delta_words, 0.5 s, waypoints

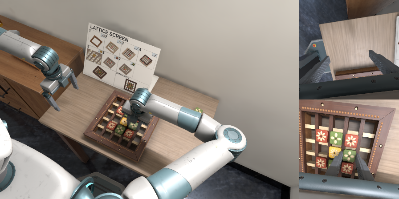R -31 889 419, -12 99 5, 90 13 -42, 41. L -350 801 514, 0 100 0, 42 0 91, 128. Base. Camera 940, 5 84 54, 100 -5 0

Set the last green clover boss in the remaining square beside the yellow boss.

R right 6 up 19 away 1 open 12
